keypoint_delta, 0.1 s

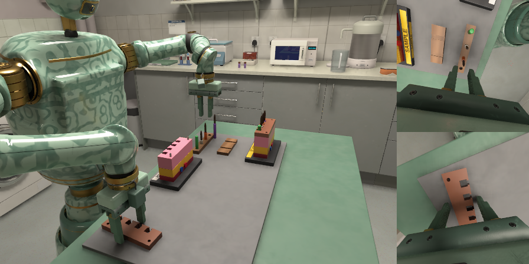R -171 442 495, 0 100 0, 49 0 87, 63. L 16 338 976, 0 100 0, -92 0 39, 24. Base. Camera 468, -1 39 92, 100 3 0

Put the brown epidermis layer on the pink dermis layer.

R500499501512501520488501479 L500500500500500500500500500
